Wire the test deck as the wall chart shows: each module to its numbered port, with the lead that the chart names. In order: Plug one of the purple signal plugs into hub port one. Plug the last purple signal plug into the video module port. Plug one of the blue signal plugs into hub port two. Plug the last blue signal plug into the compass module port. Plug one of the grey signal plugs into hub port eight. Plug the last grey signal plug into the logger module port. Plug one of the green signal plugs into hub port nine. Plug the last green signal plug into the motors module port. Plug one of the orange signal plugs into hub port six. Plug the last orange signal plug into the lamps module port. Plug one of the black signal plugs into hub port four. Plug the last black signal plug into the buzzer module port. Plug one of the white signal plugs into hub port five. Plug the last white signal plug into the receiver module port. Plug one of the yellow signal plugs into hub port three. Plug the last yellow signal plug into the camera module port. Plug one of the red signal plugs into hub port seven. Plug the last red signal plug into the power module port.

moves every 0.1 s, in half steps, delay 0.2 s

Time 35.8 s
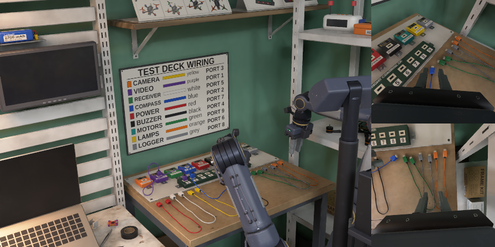C519 R604677668489598517585500553027e663626600 L550692672531568566591500457026e526631557

L506520516499502502500
L511542529
L513560528497502501500
L507560512
L502540501
hold
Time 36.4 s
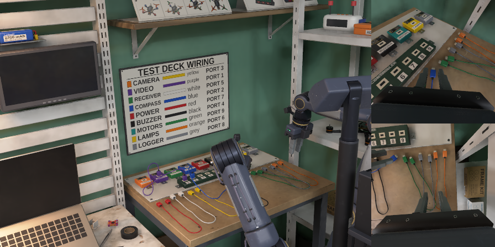C519 R604677668489598517585500553027e663626600 L552702677532570565590500456026e526635565

hold
L501498498500500500474
hold
hold
hold
hold
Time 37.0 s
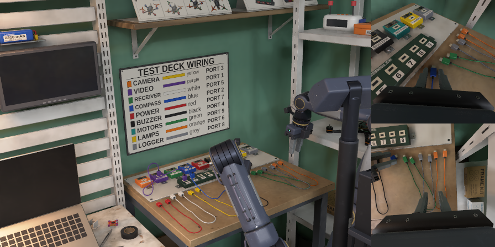C519 R604677668489598517585500553027e663626600 L552704677532569565590500456019e525636566

hold
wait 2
L499482497
L499460497501502503500
L497424498504506508500
L492398497508510517500
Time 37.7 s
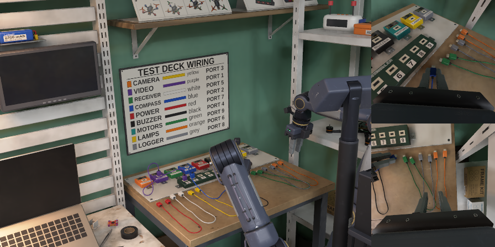C519 R604677668489598517585500553027e663626600 L552701677531570565590500456015e526635565

L478384493514520536500
L465380491519528551500
L450382488519534561500
L442390490517536564500
L428398495515536568500
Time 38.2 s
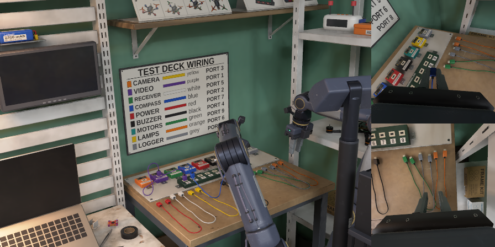C519 R604677668489598517585500553027e663626600 L545673675521570568574535442015e529630557

L416408503511536566500
L402424516506536567500
L393440527503536567500
L393460537500536565500
L387474542497538565500
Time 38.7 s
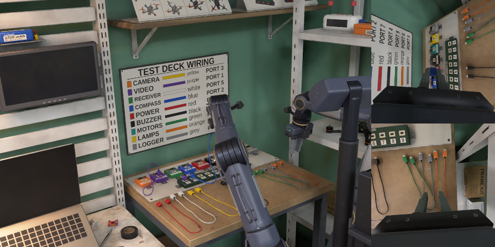C519 R604677668489598517585500553027e663626600 L523652678501572570520568430015e528633562

L388500545493538568500
L394528542490536565500
L420566533485538565500
L449598521484538564500
L477614509480538561500
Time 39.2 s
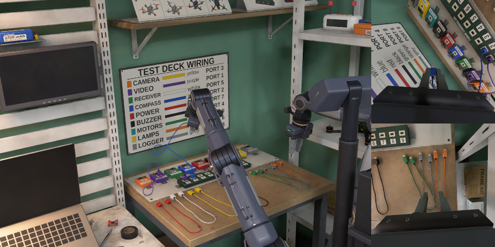C519 R604677668489598517585500553027e664626600 L496655688483573566458555428015e526646581

L492620502477538559500
L497614505472538556500
L495594511474534550500
L492564516480524533500
L489534517492512516500
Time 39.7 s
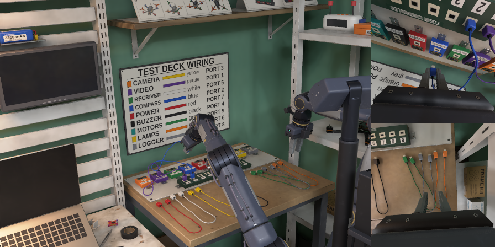C519 R604677668489598517585500553027e664626600 L493684691466573559418508443015e524645579

L491510510
hold
L501496498500500500500
hold
hold
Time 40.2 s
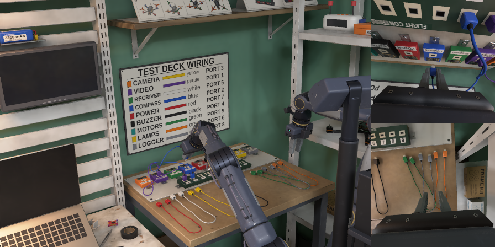C519 R604677668489598517585500553027e664626600 L491688694464573558415500447015e524648582

L507514497
L509528497500498500500
L507532497
L502528497
L499522497
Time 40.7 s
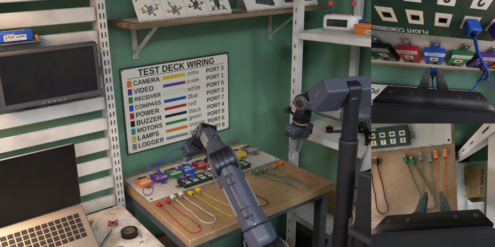C519 R604677668489598517585500553027e664626600 L492693694463573558415500447015e525648582

L499518497
L499516497
L499518497
L501522498
L501528498
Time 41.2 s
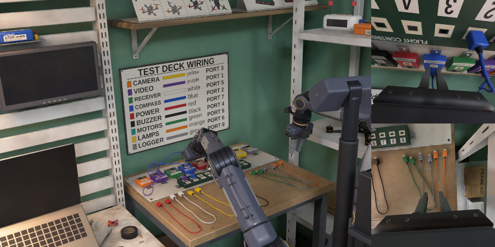C519 R604677668489598517585500553027e663626600 L492697693463572558416500446015e524648582

L500532500
L500528500
hold
L501524498
hold
hold
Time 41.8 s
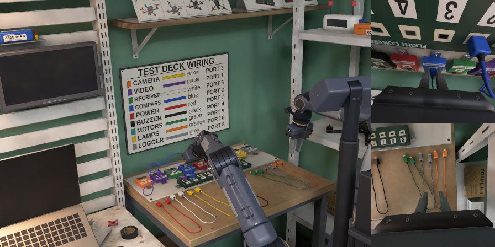C519 R604677668489598517585500553027e663626600 L492698693462571559416500446015e524648582

R485502504507496504500 L501512498
R468506512513488509500 L501504498495500497511
R441510523523480516500 L501502498
R420514533530474523500 L502500497498500499512
R405518537535470531500 L507488490
R401526539535470533500 L511466481
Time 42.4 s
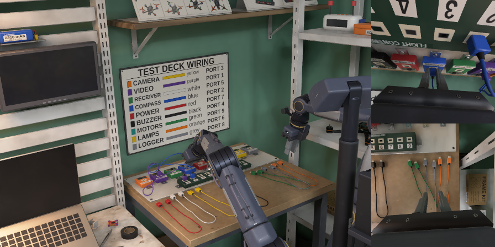C519 R595679671479594527579500561027e663626601 L492699694463573558416500446026e524648582

R420538533533470534500 L515434474501498496500
R441548523528470533500 L517410471502490489500
R472544510523476527500 L518390466508470474500
R493532503517486521500 L518392459513448456500
R502516501509494511500 L521418432518430442500
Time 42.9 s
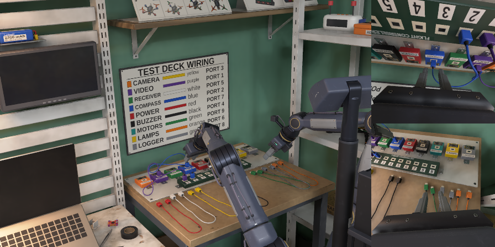C519 R575688680446575540560501580027e662627603 L496684688464574557419505442027e527642577

L528448405520420439500
L531474386518414437500
L531494383516414441500
L528506379515412442500
L523510376514410444500
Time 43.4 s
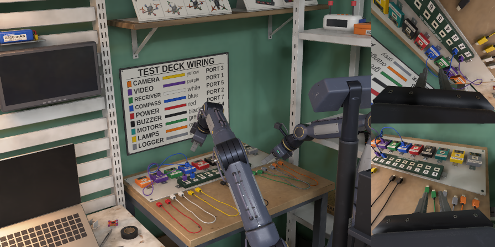C519 R575691680440568541556500583027e663627603 L502669668470583548482544412027e530631560

L515514375510408446500
L505514375509404448500
L492516379508406452500
L482516380506406456500
L473518376505400457500
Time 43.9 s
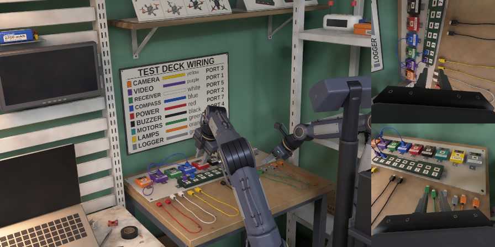C519 R575692680440568541556500583027e663627603 L506671637477590536569541440027e531625536

L467518384504402459500
L465516394501400462500
L469514407499402466500
R501500498 L480510436498420474500
L487506458498442482500
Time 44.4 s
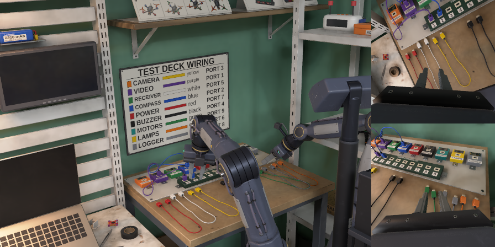C519 R575692680440568541556500583027e663627603 L499676608485596523597510521027e530625519

L495502479498468489500
L500500493499488497500
hold
hold
R487518508
